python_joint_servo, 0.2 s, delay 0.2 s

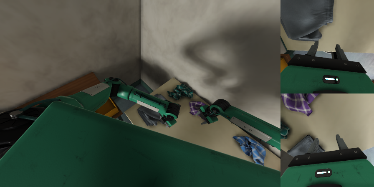R joints 47 61 -80 108 -119 71 107, 465 -340 200, 0 0 -100, -84 -54 0, 60. L joints 54 7 -97 100 52 -86 55, 365 -91 195, 0 0 -100, -67 -74 0, 60. Torso joints 921. Base. Head 17 57. Camera 122 18 898, 51 16 -84, 29 -96 0
right.servo_j([0.823, 1.073, -1.391, 1.891, -2.072, 1.234, 1.869])
right.gripper.move(0.060)
left.servo_j([0.937, 0.122, -1.698, 1.746, 0.914, -1.499, 0.957])
left.gripper.move(0.060)
torso.move(0.921)
base.move(0.000, 0.000, 0.000)
head.move(0.299, 1.001)

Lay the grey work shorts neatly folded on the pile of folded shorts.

right.servo_j([0.823, 1.073, -1.391, 1.891, -2.072, 1.233, 1.869])
left.servo_j([0.983, 0.174, -1.757, 1.757, 0.944, -1.427, 0.671])
head.move(0.300, 1.000)
